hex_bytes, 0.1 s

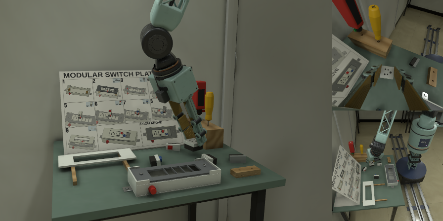R 94 275 943, 36 88 30, 60 2 -80, 49. Camera 344, 0 20 98, 100 -1 0

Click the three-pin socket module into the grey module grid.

7F48197CB78C7EC8CFC80
